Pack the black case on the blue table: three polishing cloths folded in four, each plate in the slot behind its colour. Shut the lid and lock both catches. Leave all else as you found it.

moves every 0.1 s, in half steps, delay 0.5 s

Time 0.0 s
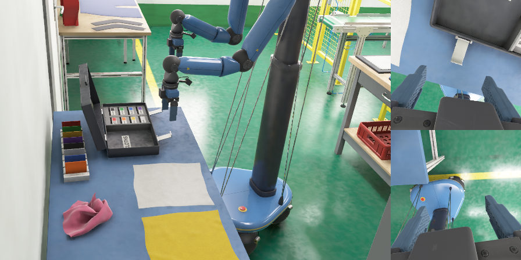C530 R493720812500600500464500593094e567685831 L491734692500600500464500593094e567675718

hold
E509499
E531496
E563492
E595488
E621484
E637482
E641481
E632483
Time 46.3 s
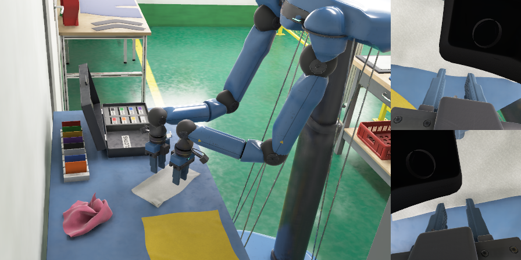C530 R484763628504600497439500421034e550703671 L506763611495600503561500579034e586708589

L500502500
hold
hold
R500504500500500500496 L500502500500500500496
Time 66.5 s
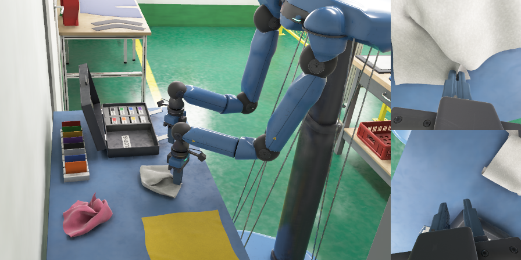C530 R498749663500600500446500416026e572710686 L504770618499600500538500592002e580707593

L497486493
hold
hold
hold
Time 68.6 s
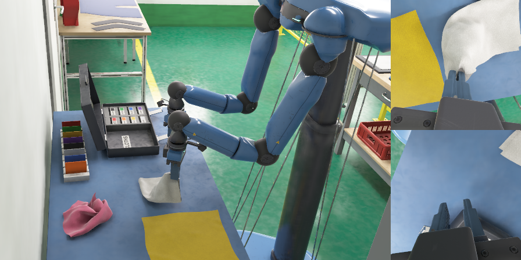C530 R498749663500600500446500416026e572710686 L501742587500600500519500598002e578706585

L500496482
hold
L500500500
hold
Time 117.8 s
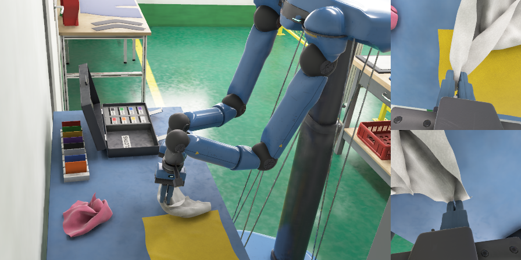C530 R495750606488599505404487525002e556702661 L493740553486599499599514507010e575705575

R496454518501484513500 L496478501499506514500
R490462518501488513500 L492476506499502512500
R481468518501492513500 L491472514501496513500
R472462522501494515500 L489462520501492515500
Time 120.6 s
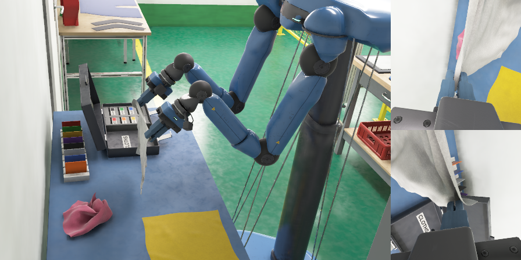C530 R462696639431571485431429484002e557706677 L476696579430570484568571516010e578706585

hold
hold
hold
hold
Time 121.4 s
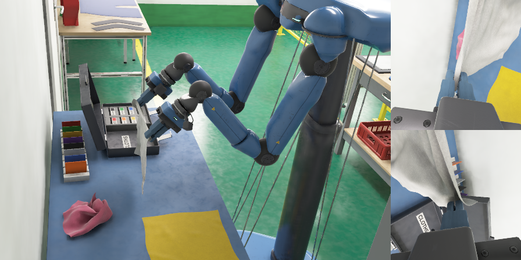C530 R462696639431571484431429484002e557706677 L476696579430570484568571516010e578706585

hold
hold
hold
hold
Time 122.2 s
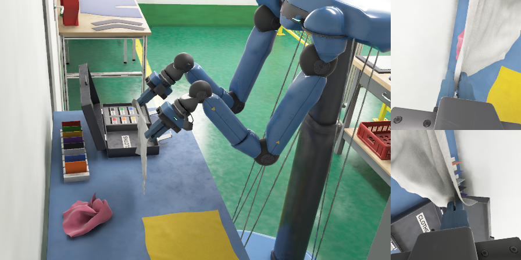C530 R462696639431571484431429484002e557706677 L476696579430570484568571516010e578706585

hold
hold
hold
hold
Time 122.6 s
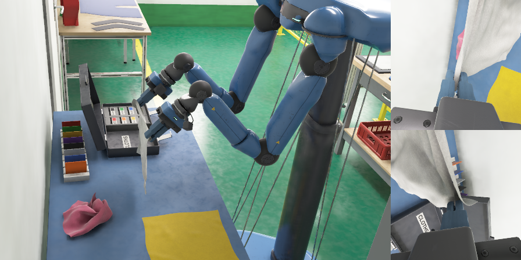C530 R462696639431571484431429484002e557706677 L476696579430570484568571516010e578706585

hold
R498502500 L498504498
R490508500 L490510498500500498500
R478516499501500496500 L478516497501500496500
R464524498501500494500 L464524498501500496500
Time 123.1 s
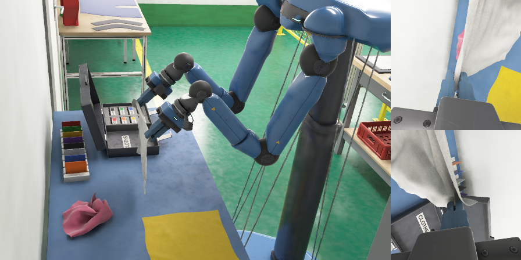C530 R462696639431571484431429484002e557706677 L476696579430570484568571516010e578706585

R455532498501502494500 L455532498501500494500
R459536499501502494500 L459538499502500492500
R473538500501500494500 L471538502502500492500
R502538502503500495500 L501540504501500494500
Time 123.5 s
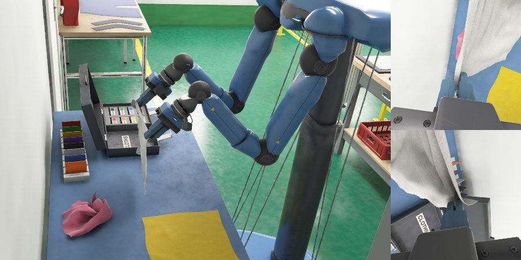C530 R461697639431571484431429484002e557706677 L475697579431571485569571516010e578706585

R531540507504500493500 L531542507501500494500
R551534512501500494500 L549534509501500494500
R557526513501500496500 L555528511501500494500
R553528512501500496500 L553530512501500494500
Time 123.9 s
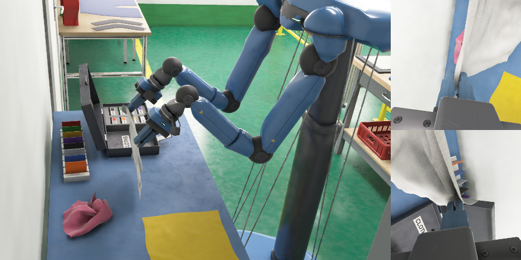C530 R452704639434574485428433484002e552704676 L466704579434574485572568516010e572704585

R547536511501500496500 L549536511
R543540510 L545540510501500496500
R543542510500500498500 L541542509
R543542510 L541542509
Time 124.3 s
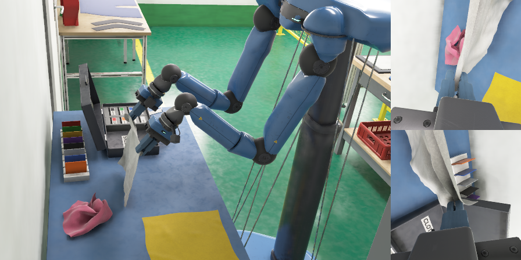C530 R457713640438578487424437483002e556706678 L471712580437577486575564517010e577706586

R543540510 L545542510
R543540510500500498500 L545540510500500498500
R543542510 L543540510
R543542510 L541542509
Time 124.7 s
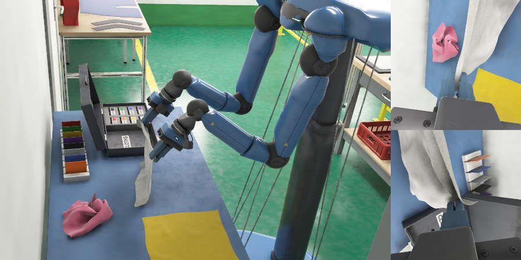C530 R468720642440579487423439482002e567709682 L482720583440579487577562518010e589709586

R542540512 L541542509
R540540511500500498500 L543542510500500498500
R543542510 L543542510
R543542510 L543542510
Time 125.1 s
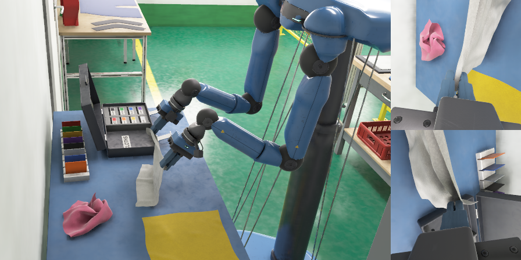C530 R478729645441580487422440482002e578710688 L491729585441579487577561518010e601710585

R543540510500500498500 L543540510500500498500
R543540510 L543540510
R543542510 L541542509
R543542510 L541542509
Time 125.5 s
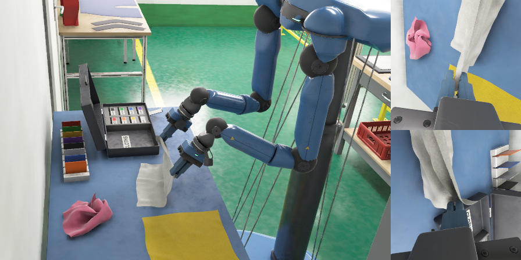C530 R488740647442580487422440482002e591710695 L502740588441580487578560518010e615710583

R541542509500500498500 L543542510500500498500
R541542509 L543542510
R543542510 L543540510500500498500
R543540510 L543542510
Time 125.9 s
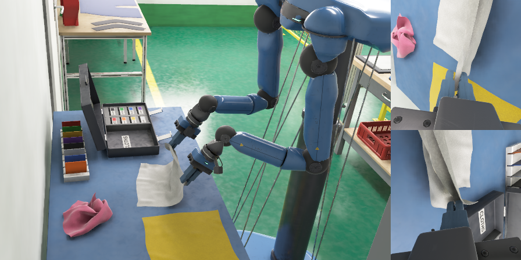C530 R497748649443581488421441482002e597708700 L510748590442581487579559518010e622709581

R541540509500500498500 L541540509
R535534510 L533532508
R525524508 L525524506500500498500
R514512503 L514514503
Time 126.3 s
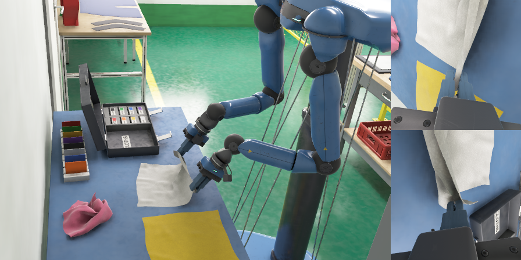C530 R506758651443581488421442482002e604706706 L520758592443581487579559518010e630707577

hold
hold
hold
R500500500500500500535 L500498500500500500526
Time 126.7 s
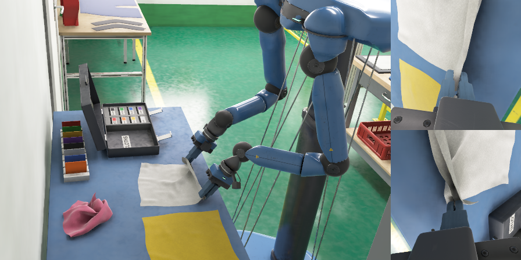C530 R515766653444582488420442482002e607704712 L528766594443581487579558518010e635705573

hold
hold
hold
hold
hold
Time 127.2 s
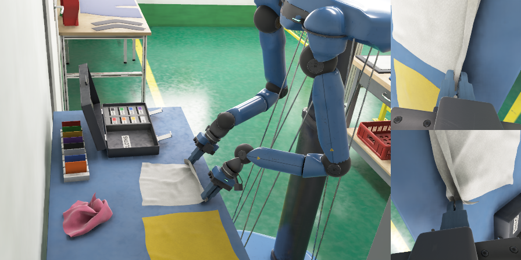C530 R517768654444582488420443482002e608703713 L530768594444582487580557518010e636704572

hold
hold
R507500504500500498500 L508500500
R517492506501500496500 L518490502501500496500
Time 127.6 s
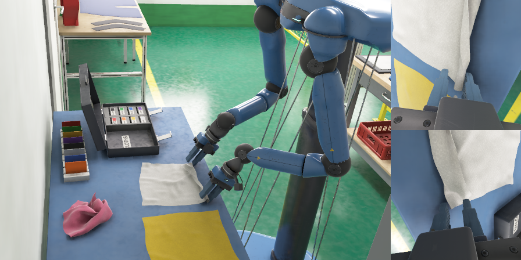C530 R517768654444582488420442482031e608703713 L530768594444582487580558518032e636704572

R525480508501500494500 L526478504502500492500
R527470508502500492500 L524466501502500490500
R515464506503500488500 L513460497504500484500
R493462503504500481500 L491456494505500477500
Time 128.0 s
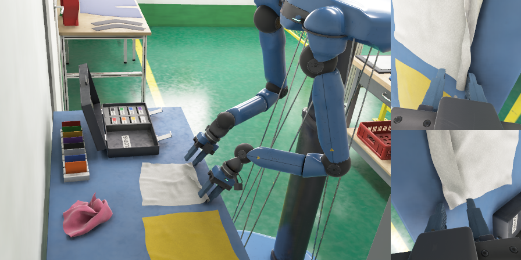C530 R516767653443581488421442482036e608703713 L530767594444582487580558518035e636704572

R476464499505500477500 L471462491506500473500
R470468495506500475500 L459476491504502472500
R467478492508504475500 L453488491502504474500
R463494490508508475500 L449498490501506476500
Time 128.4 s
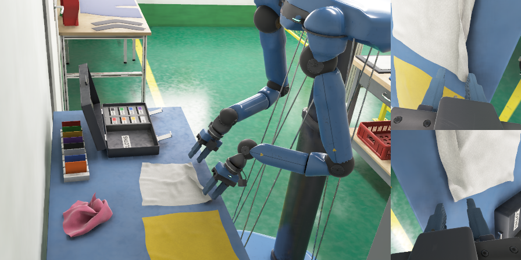C530 R521763655447584489418446482037e610702716 L535763594448584488582554519036e638703570

R461504489508508473500 L449502490501508476500
R460506489508508473500 L449504490500508475500
R460504489508510475500 L446504492500506475500
R461504489508510475500 L446504492501506476500
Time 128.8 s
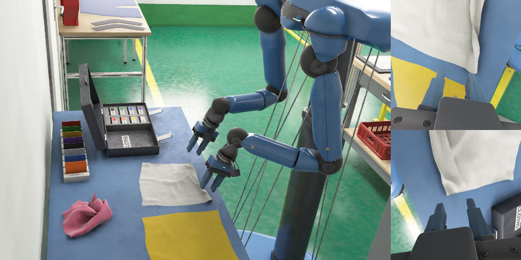C530 R518756655462592492410461480037e605706707 L530755593464593492591537520036e628707579

R465504490507508477500 L453502491501506480500
R471502491506506483500 L463502493500504484500
R483500494503504488500 L478500497500502490500
hold
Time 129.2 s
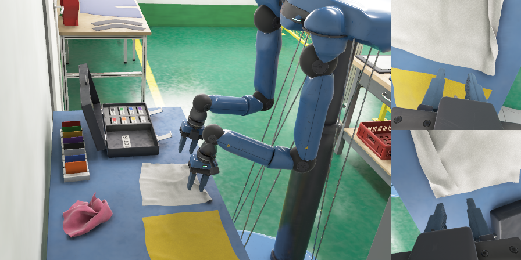C530 R508756652483599500403483485037e584710691 L517756590485599494598516514036e602710585

hold
hold
L500500500
hold
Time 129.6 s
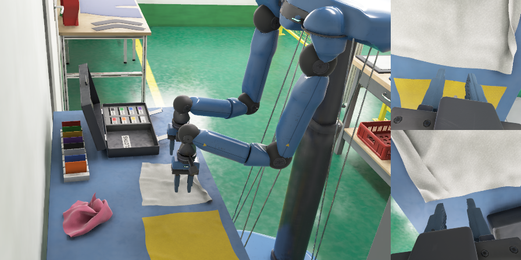C530 R501757651497600505401498489037e573710685 L508756589499600495599502511036e588709586

hold
L498502500
hold
hold
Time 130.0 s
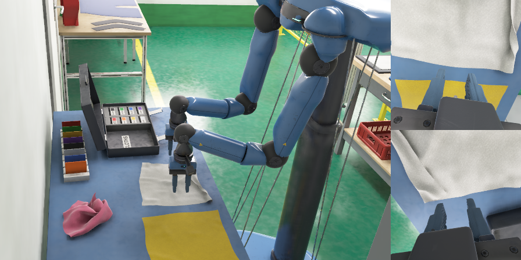C530 R501756650500600505400500490037e571710684 L507756589500600495599501510036e586708586

hold
R498524502 L500522498
R495548503500498500500 L503546497500498500500
R497550503 L503552497
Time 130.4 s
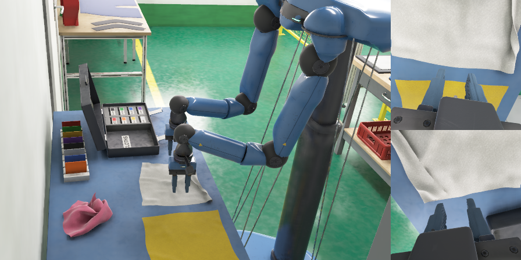C530 R501756650500600505400500490037e571710684 L507757589500600495599501510036e586708586

R500544502 L500546498
R502534500 L500536500
R502526500 L502526500
R500516500 L502516500
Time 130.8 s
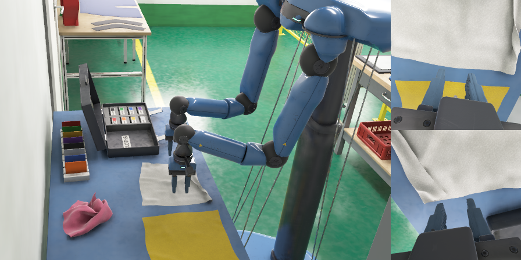C530 R501759650500600505400500490037e571710684 L507759589500600495599501510036e586708586

R500510500 L500510500
L500504500
R498502500500500500497
R498502500502500500490
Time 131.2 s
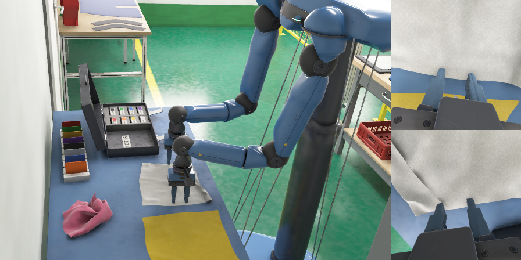C530 R500769651500600505401500489037e572710684 L507769588500600495599500511036e587709586

R500502500502500500497
R500504500500500500505
hold
hold
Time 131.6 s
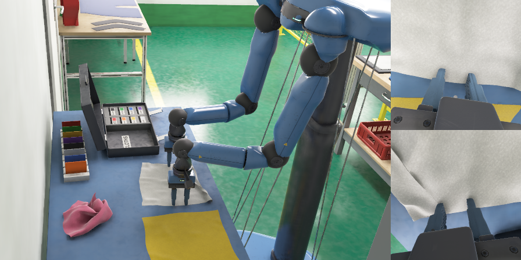C530 R501771651500600505401500489037e572710684 L507771588500600495599501511036e587708586

hold
hold
hold
R500502500500500500497 L500504500498500500497
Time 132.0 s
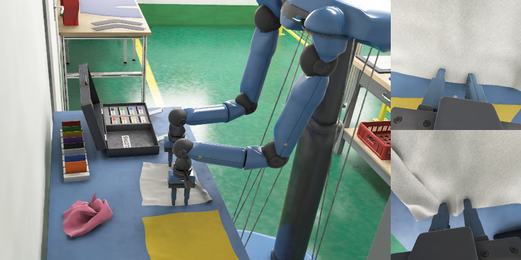C530 R500771651500600506401500489027e571710684 L507771588500600495599500511036e587708586

L500504500498500500496
L500504500500500500508
L500504500500500500497
R500502500500500500497
hold
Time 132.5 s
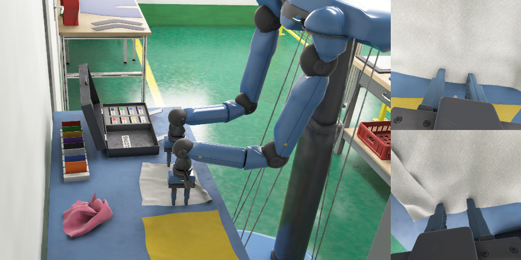C530 R500771651500600505401500489036e571710684 L507771588500600495599500511036e587708586

R500502502502500500497
L500504500500500500497
R500504500500500502497
L500504498500500500497
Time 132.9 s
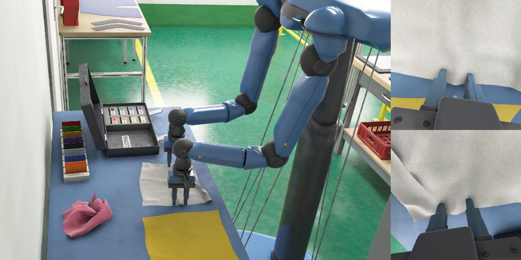C530 R500771651500600505401500489030e571710684 L507771588500600495599500511034e586708586

R500504500500500500497
L500504500500498500497
R500504500500500500497
L500504500500500500497
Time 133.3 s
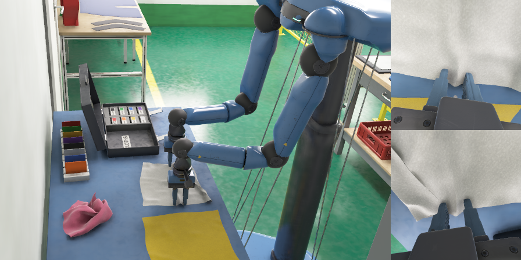C530 R500771651500600506401500489027e571710684 L507771588500600495599500511027e586708586

R500502500500500500497
L500504498498500500497
R498504502502500500497
L500504500500500500497
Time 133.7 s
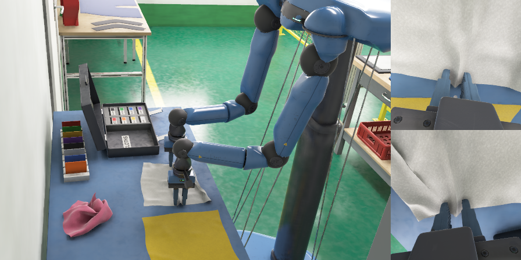C530 R500771651499600505401500489022e571710684 L507771588500600495599500512021e586708586

R500502500500500500497
L500504500500500500497
R500504500500500500497
L500504500500500500497
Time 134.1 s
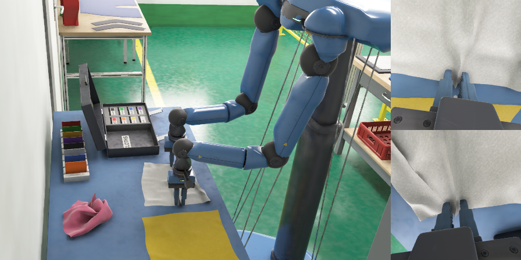C530 R501771651500600505401500489016e572710684 L507771588500600495599500512015e587708586

R500502500500500500497
L500504498498500500497
hold
hold
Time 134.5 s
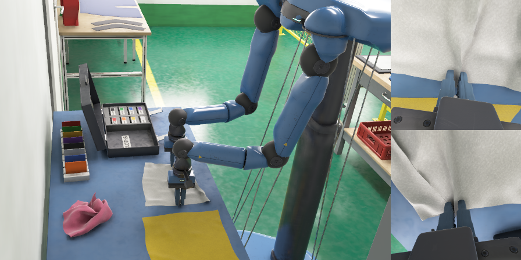C530 R500771651500600505401500489009e571710684 L507771588500600495599500512009e587708586

hold
R500504500502500500508
L502504498500500500508
R500504500500500500500
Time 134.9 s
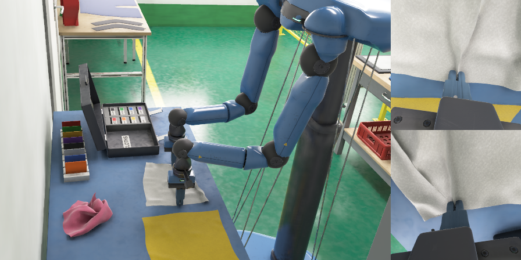C530 R500771651500600505401500489002e571710684 L507771588500600495599501511002e587708586

L500504500
hold
hold
hold
hold
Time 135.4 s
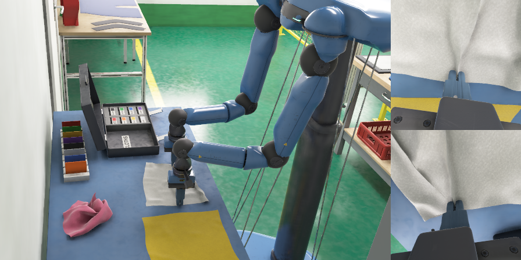C530 R500771651499600506401500489002e571710684 L507771588500600495599501511002e587708586

hold
R500504500500500500505 L500504498500500500505
R500500500 L500502498
R500488500499500504500 L500490500500500502500
R500472500499500506500 L500474500501500506500
R500454500496500509500 L502454500502500509500
R502442500493500511500 L502442500504500511500
R502440500493500511500 L502438500503500513500
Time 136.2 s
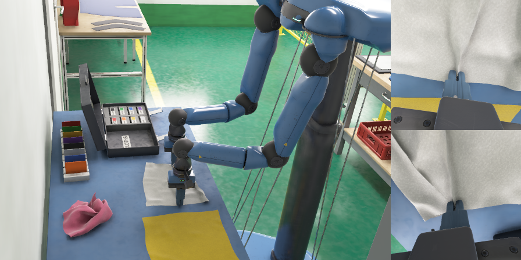C530 R500771651499600505401500489002e571710684 L507771588500600495599501511002e587709586

R502440498495500511500 L500440500503502513500
R507444497495504513500 L494444499503506513500
R511448496495510513500 L488448497503510515500
R515452495496514516500 L484452496502516517500
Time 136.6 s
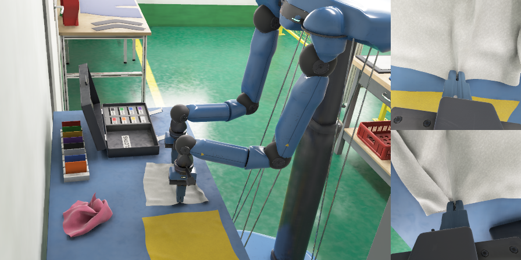C530 R500763651494600503401494489002e575710686 L507764588494600496599506511002e591709585

R520454494496516518500 L483454494502518517500
R522456495496518518500 L483456494502518517500
R522456493498518516500 L481456496502520517500
R522456493498518516500 L480456497504520517500
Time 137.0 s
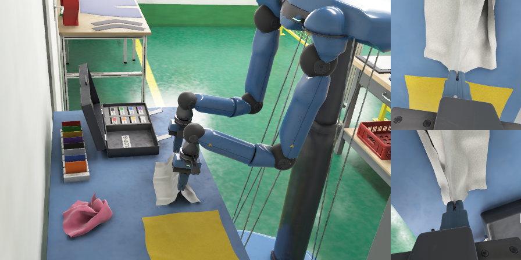C530 R501752651485599499402485491002e579710688 L507752588485599499598515510002e594710585

R520458492498518516500 L480456497505520515500
R516466493499514514500 L484464496503516513500
R512474494500510510500 L488472497504512511500
R507486497 L494486501
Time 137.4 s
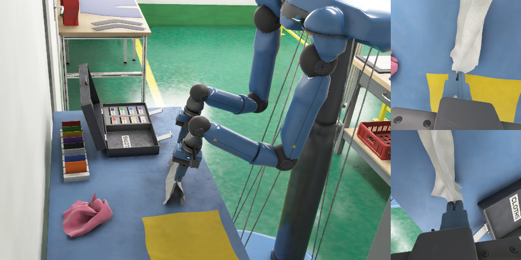C530 R505741649473596499404473503002e585710692 L503741587473596503596527497002e595710584

hold
R500500500500500500500 L500500500
hold
hold
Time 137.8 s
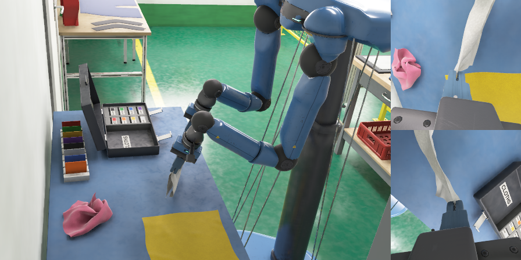C530 R510732648461592502409461516002e587710695 L499732586463592511591539485002e594710584

hold
R502500498 L502498500
hold
L502500500
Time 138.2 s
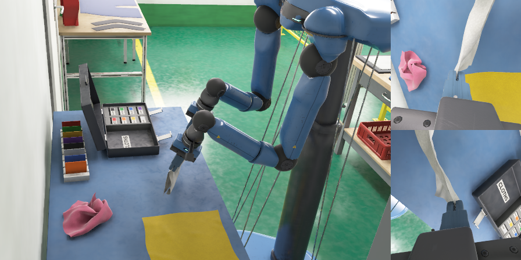C530 R510730647459591503410459518002e587710695 L498730586461591513590541483002e594710584

L502500500
hold
hold
hold
